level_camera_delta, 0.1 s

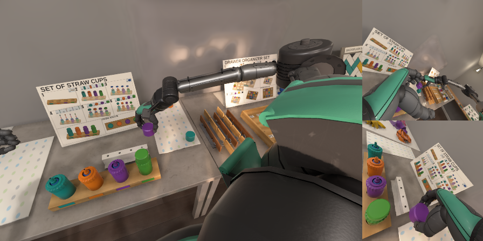R -128 431 418, 1 100 0, -89 1 46, 42, tips 15 17 124, 24 74 125, 6 73 125, -10 42 56, -22 41 51. L -381 249 169, 99 6 13, 13 -2 -99, 82, tips 15 2 124, 21 -95 125, 4 -95 125, -12 -96 122, -27 -93 108. Base. Head -44 42. Camera 613, 1 68 73, 100 -1 0

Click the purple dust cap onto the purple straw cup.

R466489458499500500485t503536489i498480495m500483494r500499500l500500500 L500500500500500500499t500500500i500501500m500500500r500500500l499496498 B500500500 E501500
